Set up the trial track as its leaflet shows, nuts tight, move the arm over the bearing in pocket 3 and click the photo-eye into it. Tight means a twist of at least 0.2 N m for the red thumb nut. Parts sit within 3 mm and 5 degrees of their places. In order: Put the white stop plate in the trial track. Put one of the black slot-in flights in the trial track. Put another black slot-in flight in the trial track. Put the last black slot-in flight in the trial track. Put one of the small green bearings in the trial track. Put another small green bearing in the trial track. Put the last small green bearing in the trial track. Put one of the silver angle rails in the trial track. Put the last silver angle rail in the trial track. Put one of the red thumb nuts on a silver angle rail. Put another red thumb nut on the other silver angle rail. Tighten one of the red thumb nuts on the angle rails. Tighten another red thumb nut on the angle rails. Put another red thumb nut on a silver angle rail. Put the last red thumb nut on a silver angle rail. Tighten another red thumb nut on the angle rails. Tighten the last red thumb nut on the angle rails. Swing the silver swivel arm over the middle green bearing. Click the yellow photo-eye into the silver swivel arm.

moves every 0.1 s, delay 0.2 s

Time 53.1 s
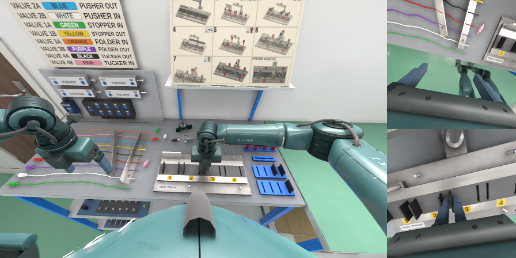C544 R514634325501600500600499498013e584562304 L423597303500600500600500499110e369538251 E502544

R532486500500500500504
R549495500
R556500500
R556501500
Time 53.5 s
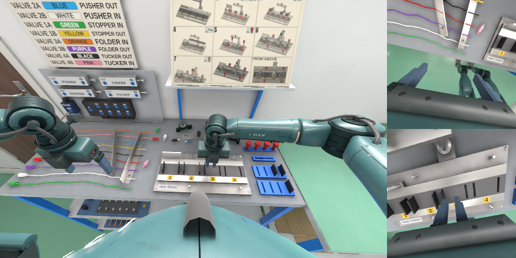C544 R523627325501600500600499498017e590558303 L423597303500600500600500499110e370538251 E502544

R555501500
R556501500
R557502500
R556502500
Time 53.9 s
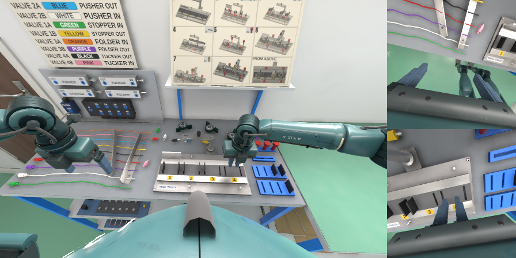C544 R543627325501600500600499498017e609555292 L423597303500600500600500499110e369538251 E502544

R556501499
R556501500500500500505
R556501500
R549503500500501500497
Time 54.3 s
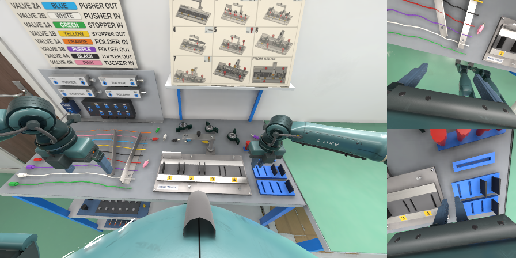C544 R570628325500600499600500498018e622552279 L423597303500600500600500499110e369538251 E502544

R535507500
R522507501
R509504500
R502501500
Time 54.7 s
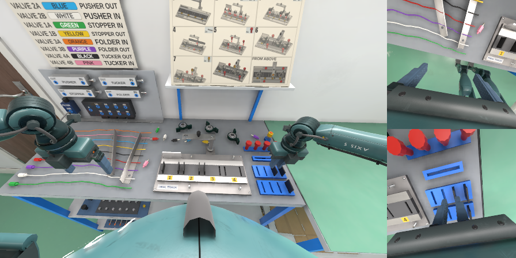C544 R588630325500600499600500498019e629550268 L423597303500600500600500499110e369538251 E502544

hold
hold
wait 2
R500506500
R500512500
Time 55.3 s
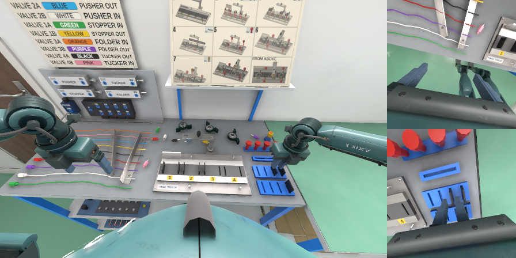C544 R589630325500600499600500498019e629550267 L423597303500600500600500499110e369538251 E502544

R500515499e498501504
R500513500
R500507500
R500503500
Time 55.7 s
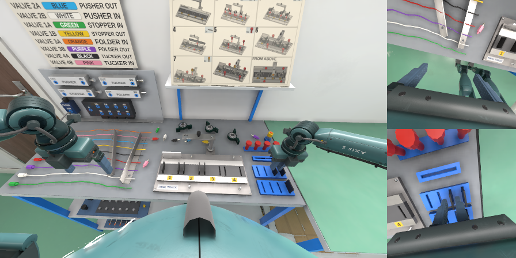C544 R589634325500600499600500498019e629551268 L423597303500600500600500499110e369538251 E502544

hold
R500500500500499500481
hold
hold
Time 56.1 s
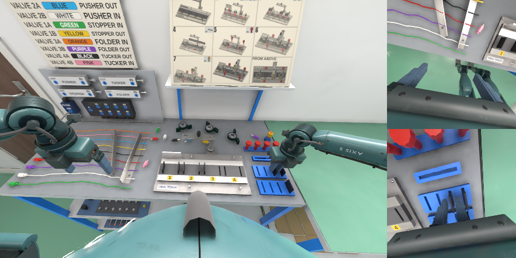C544 R589636325500600499600500498019e629551269 L423597303500600500600500499110e369538251 E502544

hold
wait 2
R499498500
R497490500
R491482500
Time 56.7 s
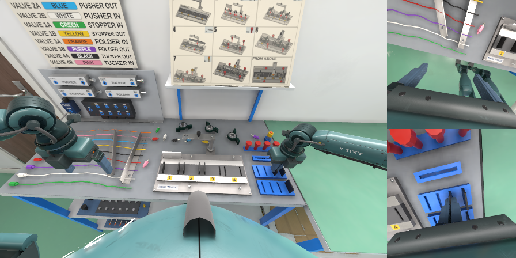C544 R589636325500600499600500498003e629551268 L423597303500600500600500499110e369538251 E502544

R473484500500500501500
R458491500
R450496500
R449497500
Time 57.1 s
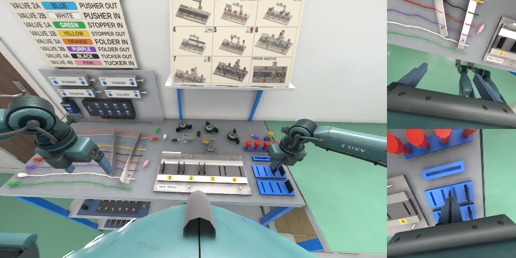C544 R584631325500600499600500498003e628550270 L423597303500600500600500499110e369538251 E502544

R449497499
R449497499
R448496500
R449496500e469503530
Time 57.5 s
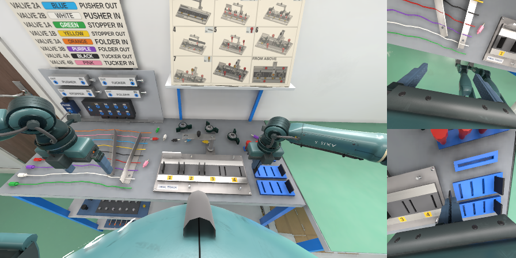C544 R564629325500600499600500498003e620553281 L423597303500600500600500499110e369538251 E502544

R450496500
R452497500
R463502500
R477507499
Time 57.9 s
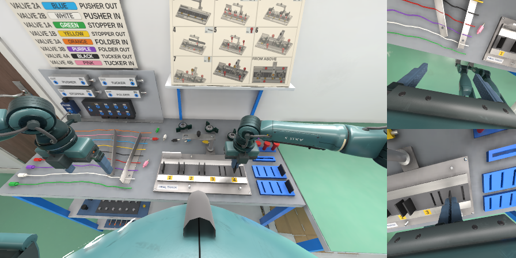C544 R542628324501600499600499498003e608555293 L423597303500600500600500499110e369538251 E502544

R490507499
hold
hold
hold
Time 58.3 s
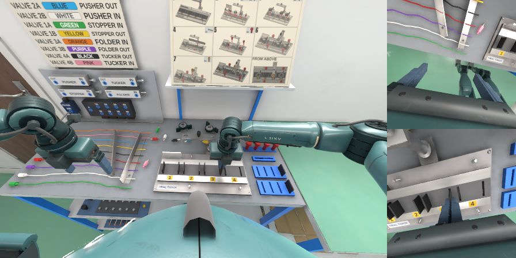C544 R531629324501600499600499498003e599558298 L423597303500600500600500499110e369538251 E502544

R500504501
R499509501
R499512500
R500511500
R500508499
